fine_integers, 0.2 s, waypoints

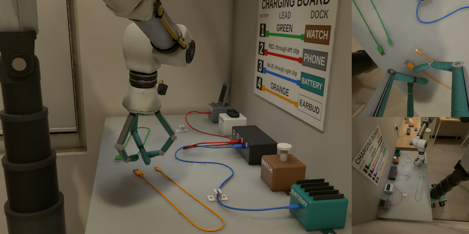R 236 -270 28, -1 17 -98, 9 -98 -18, 36, tips 0 44 162, 13 8 167, -12 7 168. Base. Camera -8 -1017 362, 40 88 -27, 91 -41 0
23580,-27029,2824,-29628,-1277,26,3583,0,4357,16186,1281,762,16734,-1250,730,16752,0,0,0

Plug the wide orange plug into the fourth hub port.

23570,-27105,1321,-29612,-1403,48,4212,0,5357,15386,1287,767,16725,-1245,692,16755,9,-11,2
